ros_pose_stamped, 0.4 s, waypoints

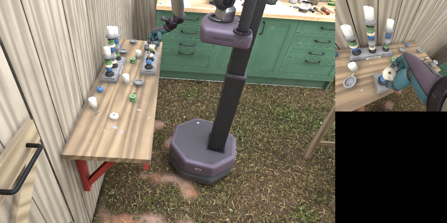R 440 23 989, 17 37 -91, 90 -43 0, 26, tips 14 18 124, 15 73 125, 6 45 63, -10 43 56, -21 42 51. Base. Camera 32 1362 1625, 16 -75 -64, -97 -25 6
pose: {position: {x: 0.4396, y: 0.0227, z: 0.9886}, orientation: {x: -0.828, y: -0.520, z: -0.175, w: 0.113}}
gripper: {position: 0.0262}
thumb: {thumb_x: 0.0142, thumb_y: 0.0179, thumb_z: 0.1242}
index: {index_x: 0.0147, index_y: 0.0729, index_z: 0.1253}
middle: {middle_x: 0.0061, middle_y: 0.0453, middle_z: 0.0626}
ring: {ring_x: -0.0099, ring_y: 0.0430, ring_z: 0.0559}
little: {little_x: -0.0215, little_y: 0.0415, little_z: 0.0512}
base: {forward: 0.0000, left: 0.0000, turn_left: 0.000}

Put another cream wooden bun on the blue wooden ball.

pose: {position: {x: 0.4447, y: 0.0033, z: 0.9826}, orientation: {x: -0.832, y: -0.514, z: -0.176, w: 0.111}}
gripper: {position: 0.0111}
thumb: {thumb_x: 0.0161, thumb_y: 0.0323, thumb_z: 0.1222}
index: {index_x: 0.0165, index_y: 0.0582, index_z: 0.1223}
middle: {middle_x: 0.0061, middle_y: 0.0445, middle_z: 0.0630}
ring: {ring_x: -0.0100, ring_y: 0.0433, ring_z: 0.0556}
little: {little_x: -0.0211, little_y: 0.0415, little_z: 0.0512}
